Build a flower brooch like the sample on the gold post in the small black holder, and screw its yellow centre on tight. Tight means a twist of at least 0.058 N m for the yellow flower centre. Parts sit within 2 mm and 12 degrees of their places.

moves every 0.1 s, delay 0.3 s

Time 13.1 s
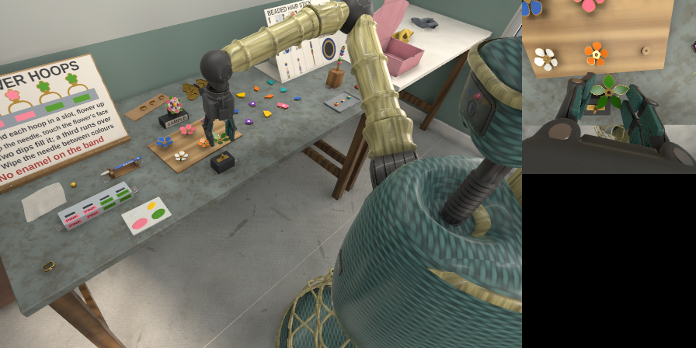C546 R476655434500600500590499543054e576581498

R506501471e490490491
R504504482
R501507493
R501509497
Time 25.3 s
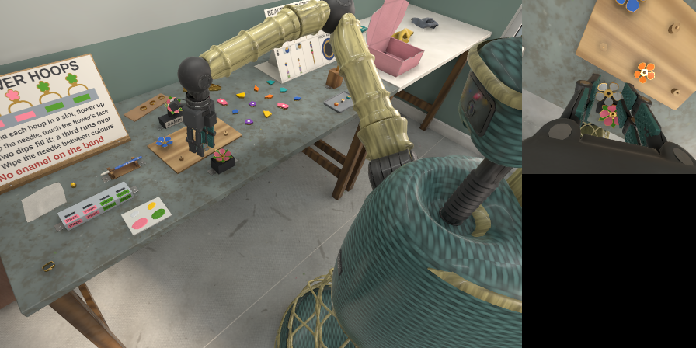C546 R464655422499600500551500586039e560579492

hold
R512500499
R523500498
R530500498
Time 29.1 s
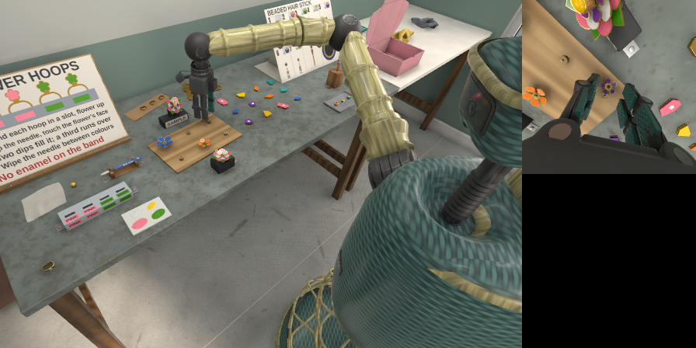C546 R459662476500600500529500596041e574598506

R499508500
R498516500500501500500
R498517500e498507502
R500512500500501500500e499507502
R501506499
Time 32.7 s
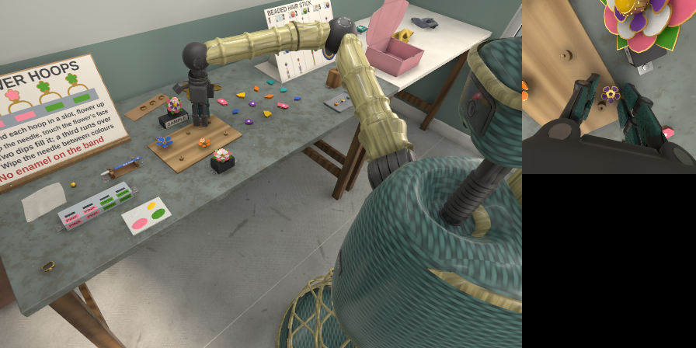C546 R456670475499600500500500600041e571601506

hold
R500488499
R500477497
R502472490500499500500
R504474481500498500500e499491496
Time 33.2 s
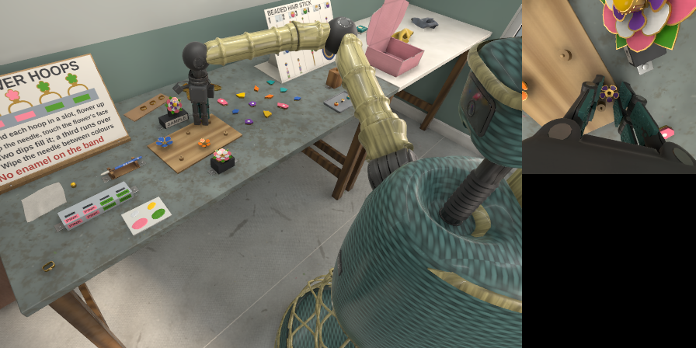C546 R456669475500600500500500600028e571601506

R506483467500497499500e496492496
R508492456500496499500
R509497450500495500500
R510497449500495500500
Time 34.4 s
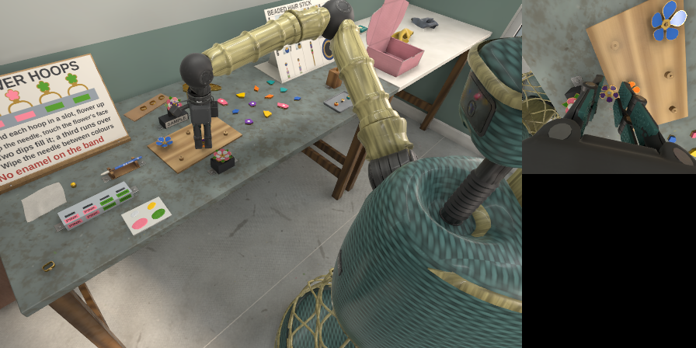C546 R464656429499600501485499599028e562585496

hold
hold
R510500498
R521500496
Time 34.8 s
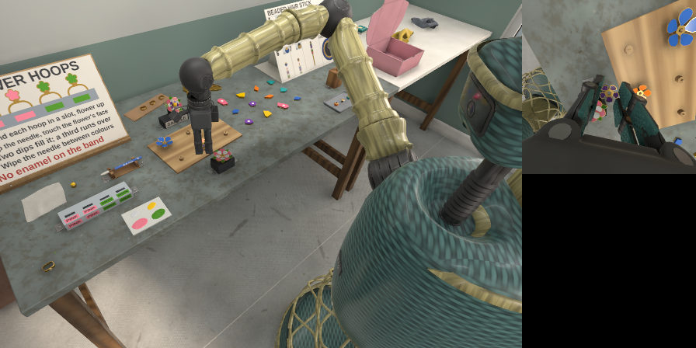C546 R465656423500600500483500599028e560583494

R528500495
R529501495500501500500e517507510
R521502496
R513504498500500500500
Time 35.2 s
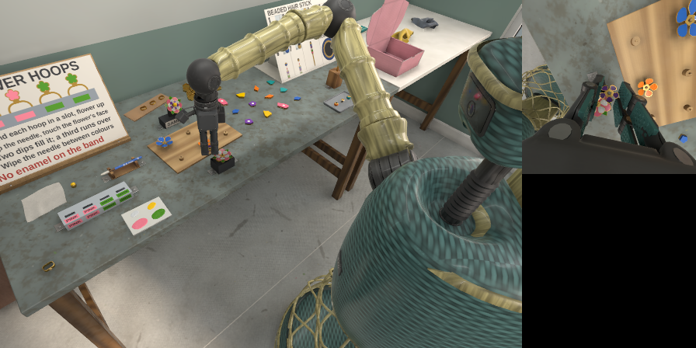C546 R471656421500600500483500599028e563584495

R506506498
R502506499
R500504499
hold
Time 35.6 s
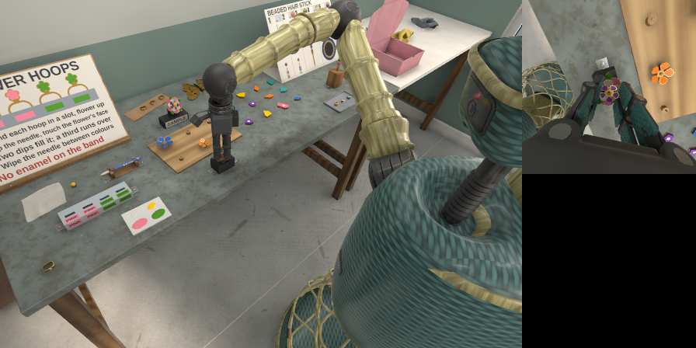C546 R479658420499600500484500599028e568586499

hold
R500501500500500500512
hold
hold
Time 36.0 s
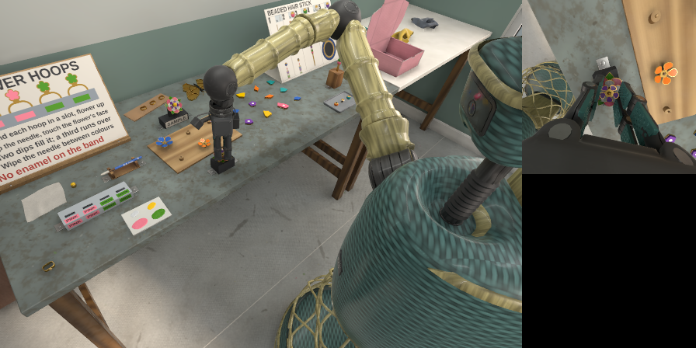C546 R479659420500600500484500599028e568586499

hold
R500500499
hold
hold
R498488499
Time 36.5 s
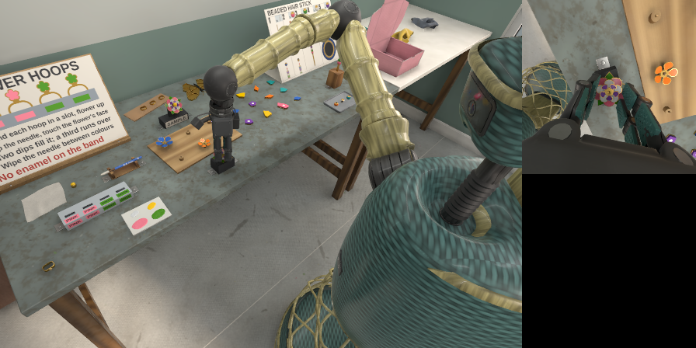C546 R479659420500600500484500599040e568587499

R492477497500498500500
R474481491500490500500e480488487
R455491486500481500500e462489480
R444500484500477499500e452491475
R442501483501476500500e449495473
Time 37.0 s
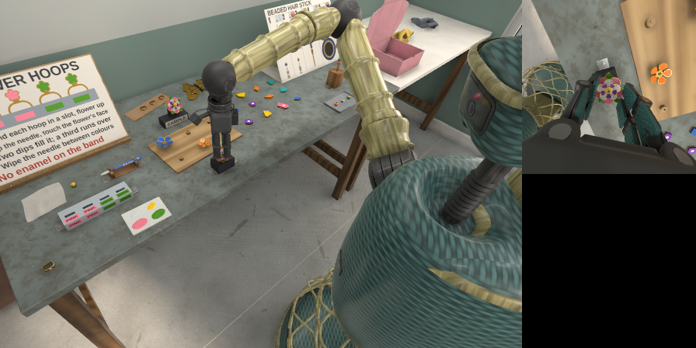C546 R479656420500600500483500599040e568584498

R442501482500476501500e451499472
R441502482500476501500e452502471
R440503483500475501500e452505470
R440502482500475501500e453508469
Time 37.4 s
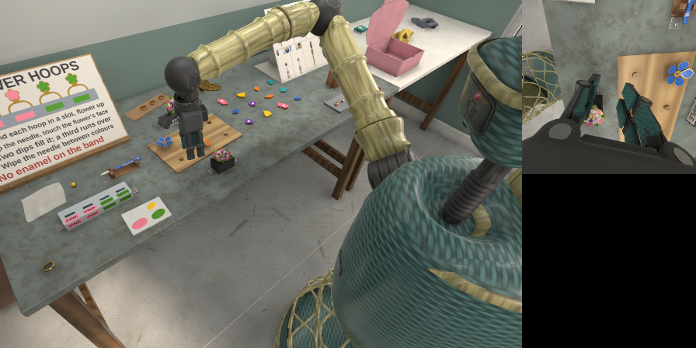C546 R455652413500600500452500588040e548580487

R441502482500476501500e455510467
R440502483500476501500e456512465
R440502483500476501500e457514463
R440502482500475501500e457516460
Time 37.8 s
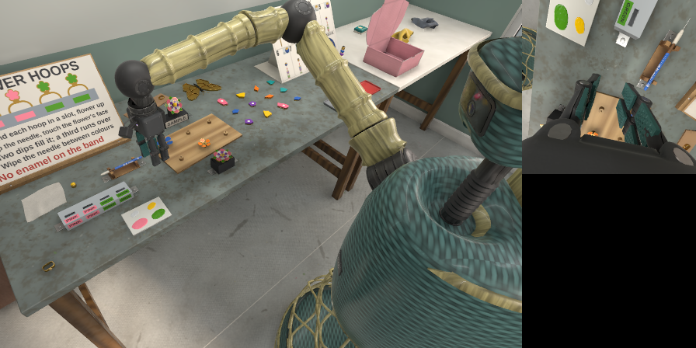C546 R429652406501600500423500564040e527582474

R441502482500475501500e458518457
R441504482500475501495e460521455
R445514484500476502500e463526457
R451522486500476502492e467529459
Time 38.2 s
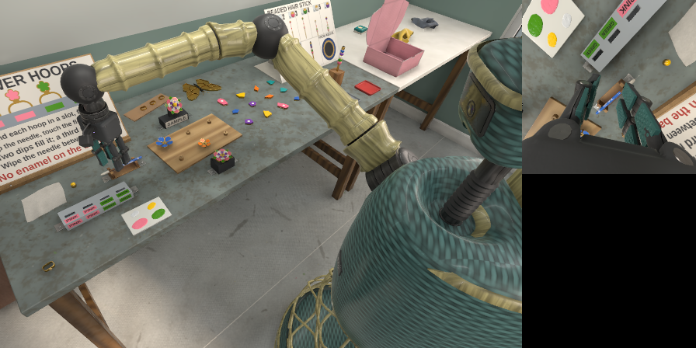C546 R403653399501600500405501532040e507588457

R465524491501481501500e478525470
R480520494501488501500
R492510498500494502500
hold
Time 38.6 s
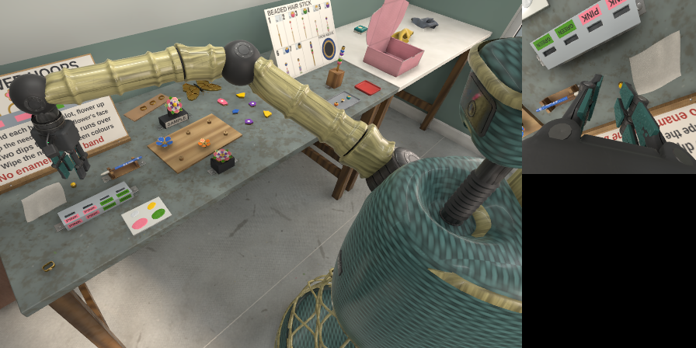C546 R379659392501600499400501494030e489600437

R500500501
hold
hold
hold
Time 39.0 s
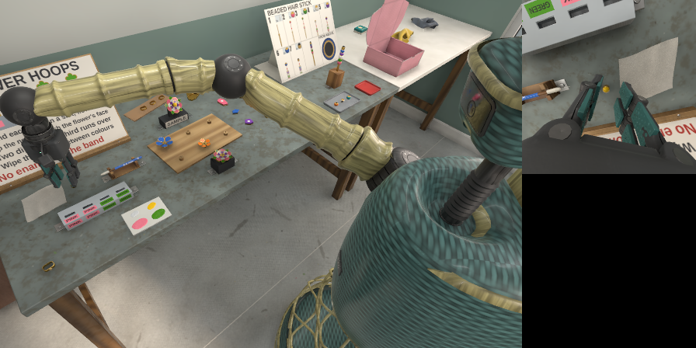C546 R373664391500600500401500483031e486604433

hold
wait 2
R503504503500499500496
R505509504
R503511503
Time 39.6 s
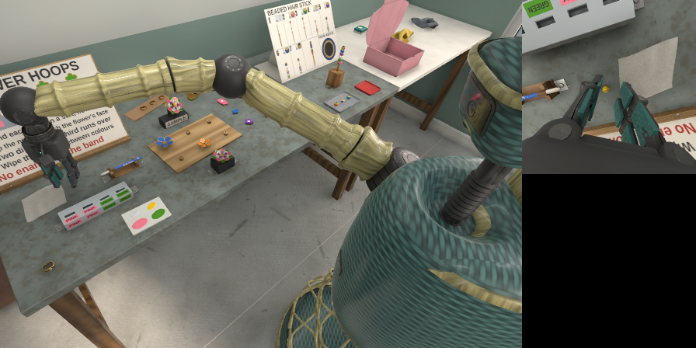C546 R373664391499600500401499483031e486604433

R501511500
R500510499
R500509500
R500505500
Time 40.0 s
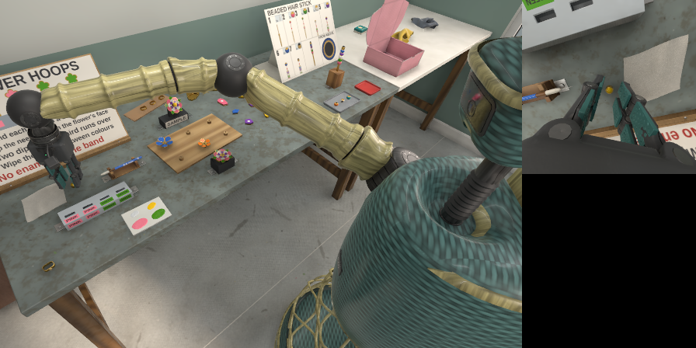C546 R374667392499600500402499482027e486605435

hold
R501500499500500500481
hold
R500500500
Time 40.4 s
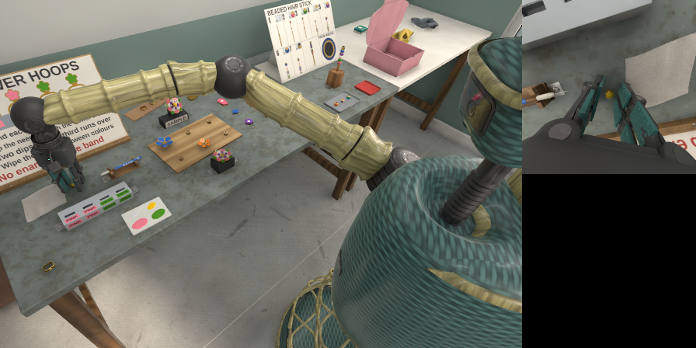C546 R374671393500600500402500482027e486606436

hold
hold
hold
R500486500
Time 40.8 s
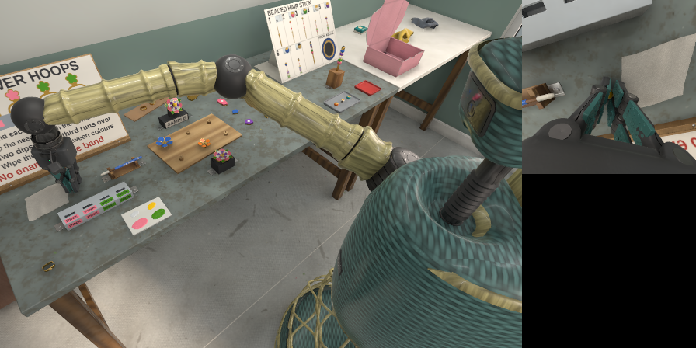C546 R374671392499600500402499482008e486606436

R502472500e503490499
R511464502501497500500e509485507
R523467506501492500500
R539478510500485500500
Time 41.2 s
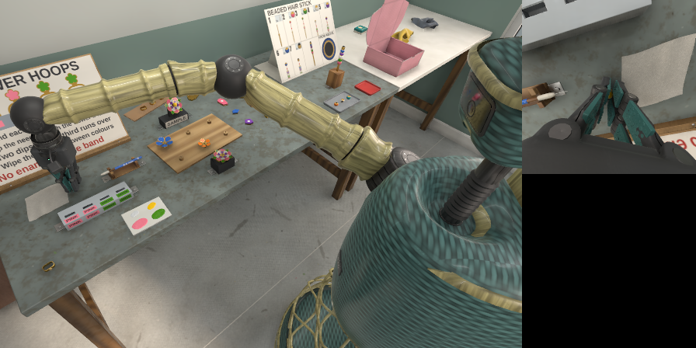C546 R374671392500600500402500482008e486605435

R554489514500478499500e533486551
R560497516500475499500e536493554
R560500516499475499500e538495551
R560500514499476498500e537499546
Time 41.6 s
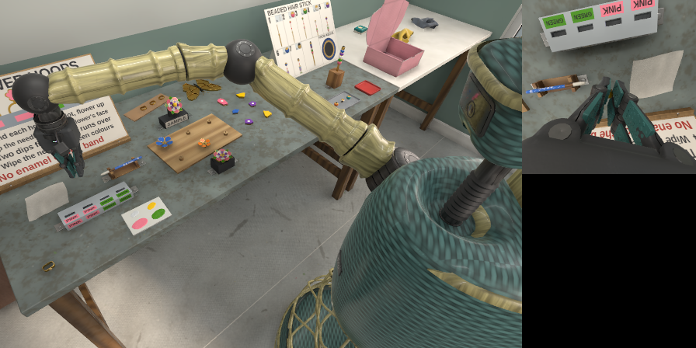C546 R384656395499600501405499470008e494597444

R561499514500476498500e538501544
R561500515500476499500e539504542
R560500516500476499500e539506539
R561500516500476498500e540508537
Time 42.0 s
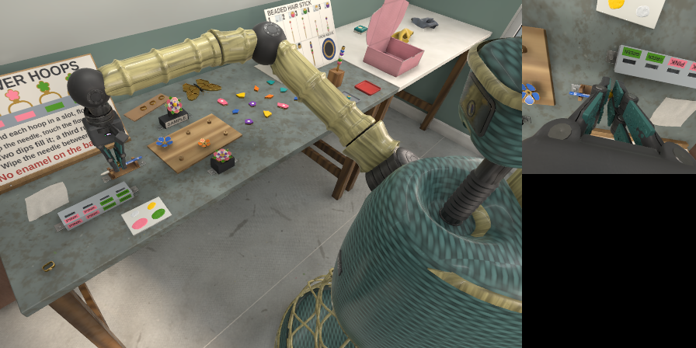C546 R411655401499600500422499437008e511594467

R561500515500475498500e541509535
R561501515500476498500e541512533
R560500515500476498500e543514532
R561500515500475498500e544514529
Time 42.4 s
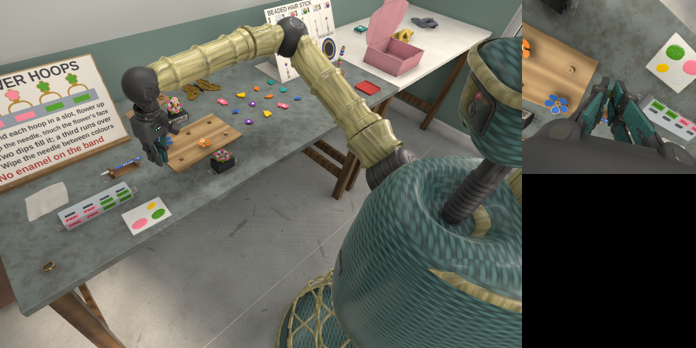C546 R438655407498600501450500413008e529596485

R560500514500476498500e544516527
R557500513500477499500e543517524
R552500513500479499500e539518520
R537500509500485498500
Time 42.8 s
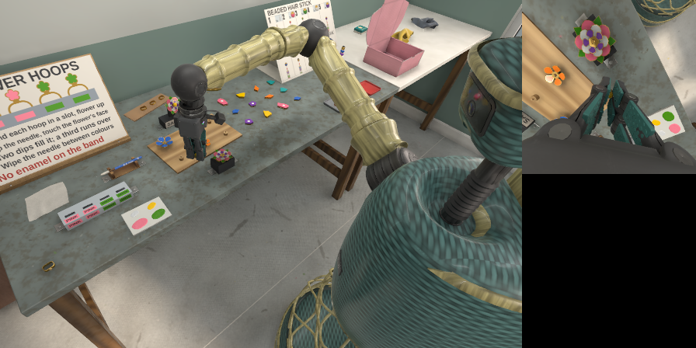C546 R464655413499600501485500401008e549602498

R522500505500491498500
R509501502
R503501500500499499500
hold
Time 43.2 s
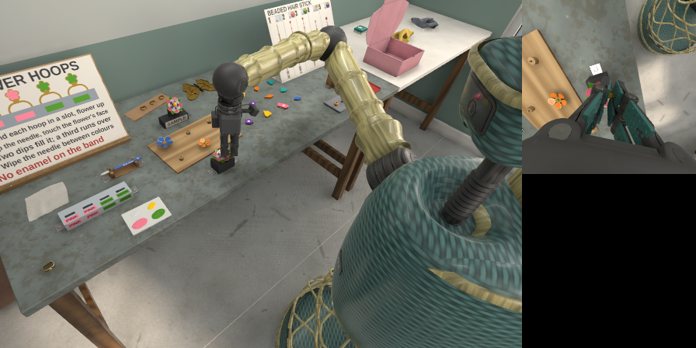C546 R485655418498600500513501401008e566609507

hold
R500499500
hold
R494500501500499500500
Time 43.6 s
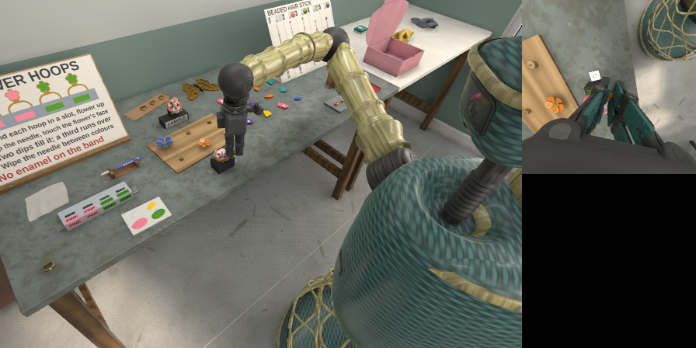C546 R489655419499600500519500402008e568610508

R483501502500496500500
R478502502500494500500
R481503502500494500500
R488504502500496500500
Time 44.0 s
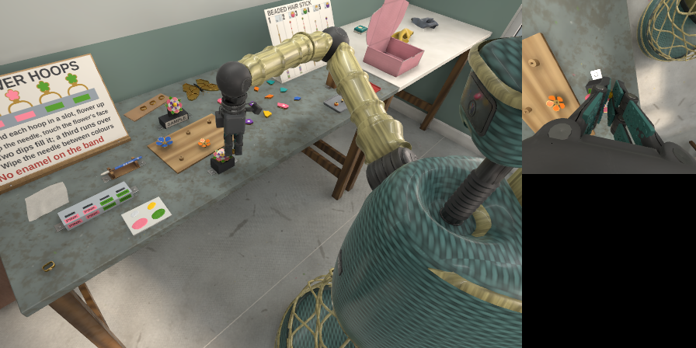C546 R487655419500600500520500402008e567610508

R494506501
R499506499
hold
hold
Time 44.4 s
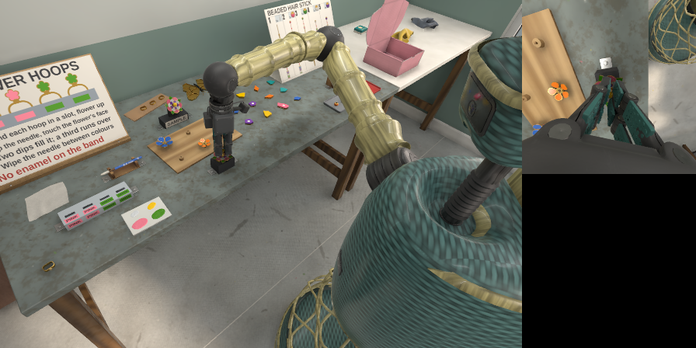C546 R479657421500600500527500404008e563609506

hold
R500501500500516500500e500501500
R500501500500533500500
R500501500500543500500
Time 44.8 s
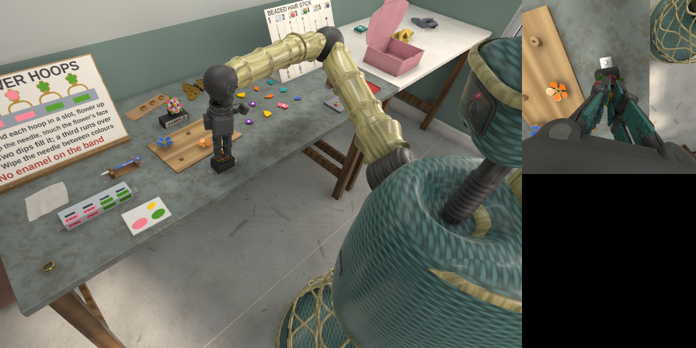C546 R479658420500600500527500404008e562609506

R500501500500549500500e502497500
R500501500501551501500
R500501500501551501500
R500501500500552500500e502494499
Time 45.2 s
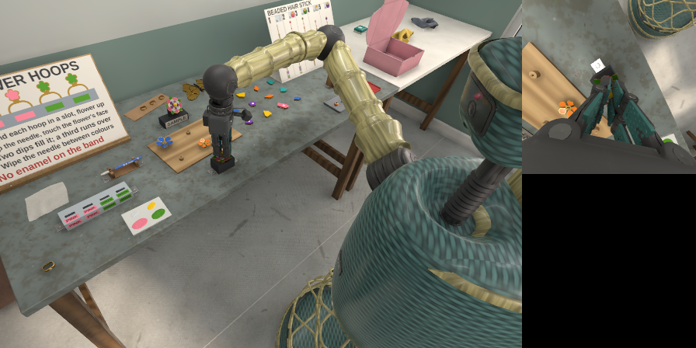C546 R479658420500600500486500401008e563608506

R500500500500552500500
R500500500500552500500e502494499
R500500499501552501500
R500500500501551501500e502494498
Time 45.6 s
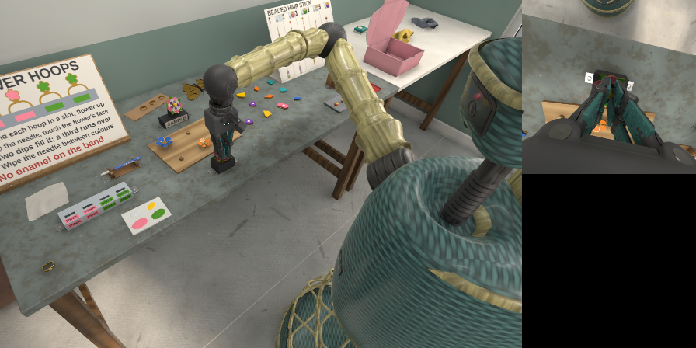C546 R479658420500600500414500448008e564606505

R500500500500551500500
R500500500500551500500
R500500500501551501500e501493498
R500500499501550501500
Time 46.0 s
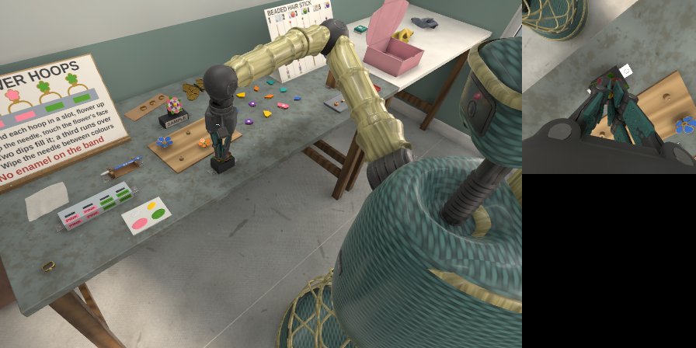C546 R479658420500600500403500525008e564602505

R500500500500551501500
R500500500500551500500e502493498
R500500500500551500500
R500500500500551501500e503492497
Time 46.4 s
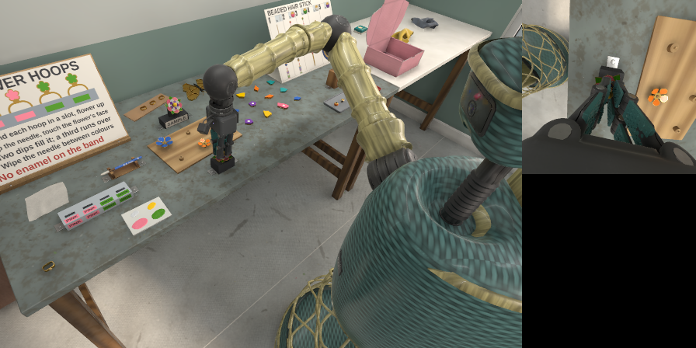C546 R479658420500600500449500586008e565599504

R500500499500551501500
R500500500500551500500e502491497
R500500500500551500500
R500500500500551501500e503490496
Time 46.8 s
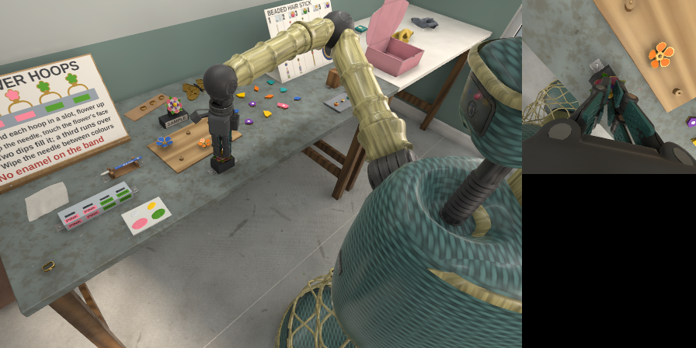C546 R479658420500600500525500597008e566595502

R500500500501545501500
R500500500501537500509e501493497
R500500500500522500500
hold
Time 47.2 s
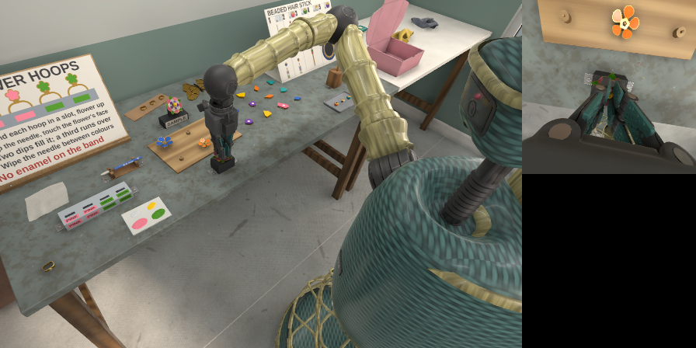C546 R479658420500600500585500552008e568591501

R500499499500501500500
R500499499500497500500
R500499499500484500500
R500499500500469500500
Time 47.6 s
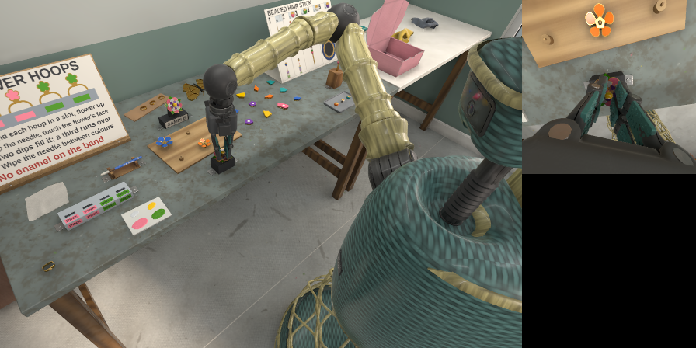C546 R479658420500600500596500527017e568589500

R500499500500457500500e498510504
R500499499500451500500
R500499499500449499500e496511504
R500499499500449499500
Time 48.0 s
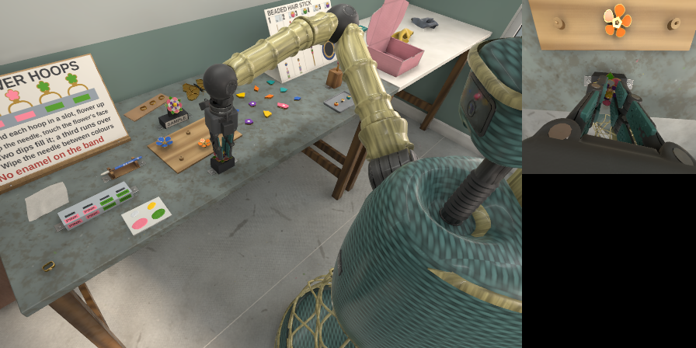C546 R479658420500600500582500557017e568590500

R500499500500449500500e498511504
R501499500500449500500
R500500499500449500500
R500500499500449500500e496509502
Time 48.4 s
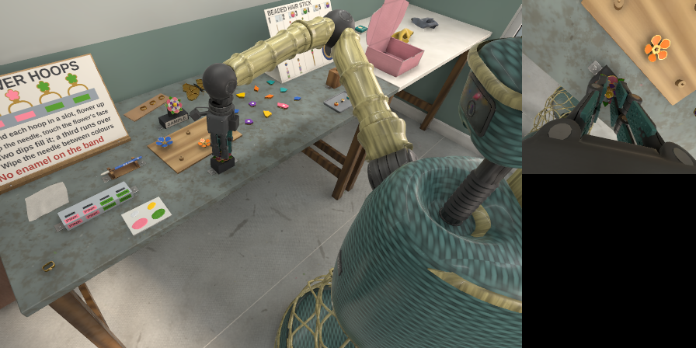C546 R479658420500600500528500596017e567594502

R500499500500449500500
R500500500500449499500e496509502
R500500499500449500500
R500500499500449500500
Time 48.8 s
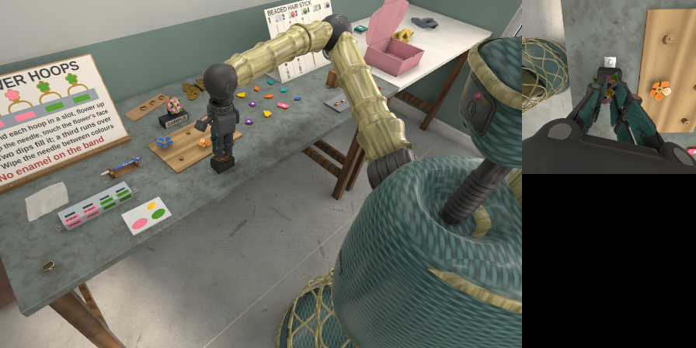C546 R479657420500600500443500582017e566598504

R501499500500449500500e498508502
R500499500500449500500
R500500500500449500500
R500499499500448500500e497507501
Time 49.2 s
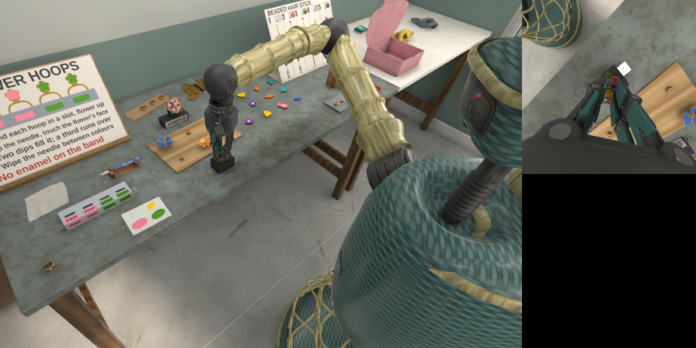C546 R480657420500600500402500518017e565602504

R500500499501449500500
R500501500501449499500e497508502
R500500500500448499500
R500500499500448500500
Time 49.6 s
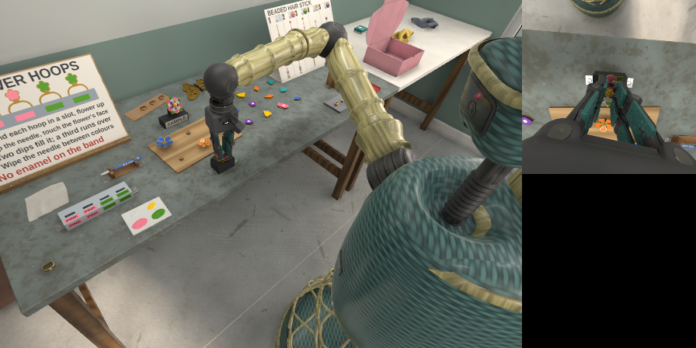C546 R480657420500600500418500443017e564605505

R500500499500450500500e498506501
R500500499500455499500
R500501500500463499500
R500501500500478500500
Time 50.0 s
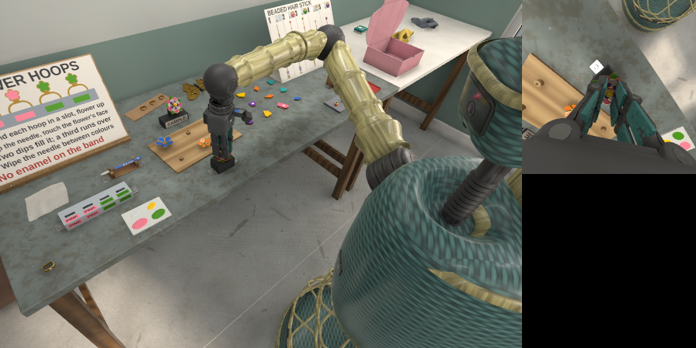C546 R480658420499600500483500402017e563608506

hold
hold
R500499499500500500500
hold
